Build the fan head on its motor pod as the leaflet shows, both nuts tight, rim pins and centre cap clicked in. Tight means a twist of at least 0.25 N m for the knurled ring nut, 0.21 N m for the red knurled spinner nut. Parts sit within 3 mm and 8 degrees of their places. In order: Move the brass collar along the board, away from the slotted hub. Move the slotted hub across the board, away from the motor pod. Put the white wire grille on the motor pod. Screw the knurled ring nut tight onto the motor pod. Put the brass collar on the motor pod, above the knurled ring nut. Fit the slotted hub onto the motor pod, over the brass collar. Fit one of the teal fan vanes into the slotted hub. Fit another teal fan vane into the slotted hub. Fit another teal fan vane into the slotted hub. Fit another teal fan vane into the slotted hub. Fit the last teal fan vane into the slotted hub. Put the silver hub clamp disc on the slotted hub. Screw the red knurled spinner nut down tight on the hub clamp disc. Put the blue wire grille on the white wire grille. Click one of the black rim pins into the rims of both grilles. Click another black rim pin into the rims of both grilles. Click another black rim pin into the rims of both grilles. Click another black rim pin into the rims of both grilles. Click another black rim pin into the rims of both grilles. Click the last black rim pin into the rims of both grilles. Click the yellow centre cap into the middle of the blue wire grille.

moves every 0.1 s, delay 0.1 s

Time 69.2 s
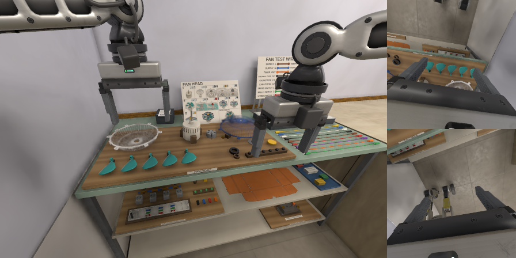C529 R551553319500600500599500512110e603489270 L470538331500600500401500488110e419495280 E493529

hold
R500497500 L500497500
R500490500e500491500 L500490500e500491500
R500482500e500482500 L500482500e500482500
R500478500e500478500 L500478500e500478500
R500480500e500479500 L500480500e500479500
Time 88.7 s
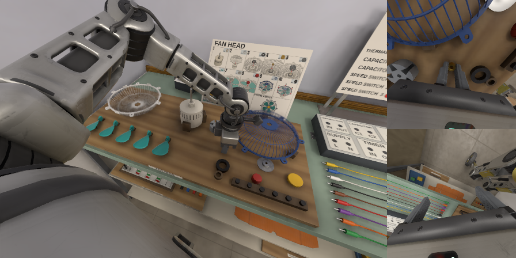C547 R600557217500600500404500471110e597521148 L530613331500600500485500401027e469519336 E532547

hold
hold
L500494501
L500482502
L498475512500501500500
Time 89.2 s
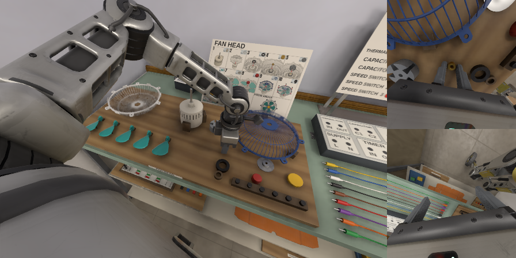C547 R600557217500600500404500471110e597521148 L530611331500600500484500401024e469519336 E532547

L495478528500503500500
L492486542500504500500
L491493551500505500500e492504502
L491498548500505500540e496507502
L493500536500504500540e499505501
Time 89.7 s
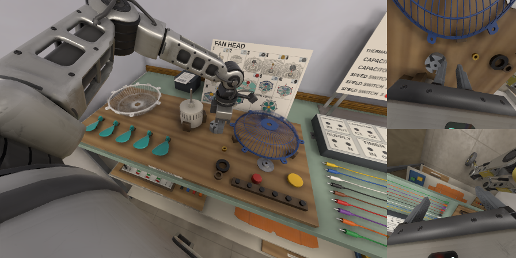C547 R600557217500600500404500471110e597521148 L526603350500600500478500402024e463517336 E532547

L496501522501502500540e502505501
L499500509501501500511
L500500502
hold
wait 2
L500508499500500501500
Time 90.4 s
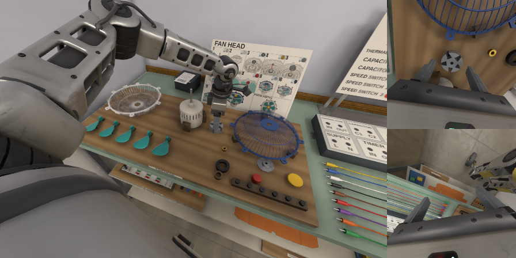C547 R600557217500600500404500471110e597521148 L525603358501600500475500403074e462519337 E532547

L500516499
L500519500
L500516501
L499510500
hold
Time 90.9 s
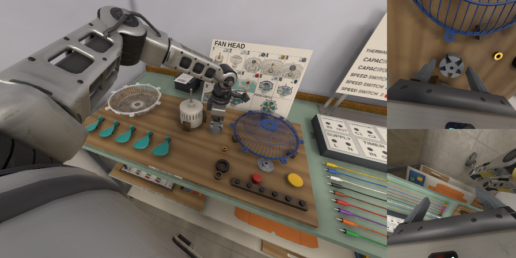C547 R600557217500600500404500471110e597521148 L525610358500600500475500403074e464523337 E532547

hold
L500500500500500500460
L500500500500500500460
L500500500500500500460
L500500500500500500490
L500500500500500500490
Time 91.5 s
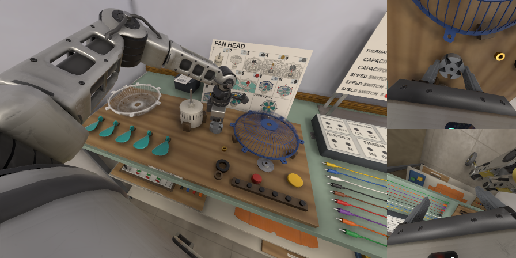C547 R600557217500600500404500471110e597521148 L525611358500600500475500403054e464523337 E532547

L500500500500500500490
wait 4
L500488500
L500474499
L499464497
L496465491
L487479477499502500500
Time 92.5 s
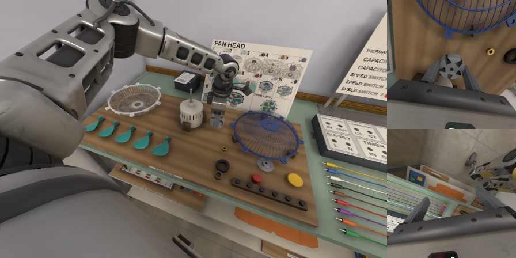C547 R600557217500600500404500471110e597521148 L524600357500600501475501403054e462518337 E532547

L477497462499504500500e475487498
L471510454500505500500e471494498
L471515451500505500500e470505499
L471517451499504500500e473509499
L472517453499504501500e475516500
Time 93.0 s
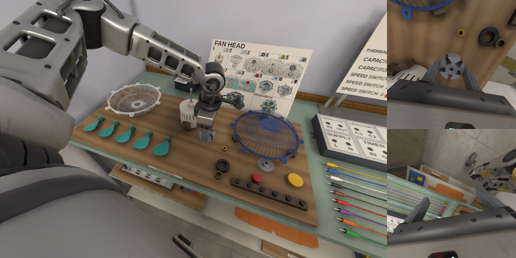C547 R600557217500600500404500471110e597521148 L511601335500600501468501405054e448514336 E532547

L477517461500504501500e481517501
L483517472e492513500
L491516486499501500500
L498513496
L500508500
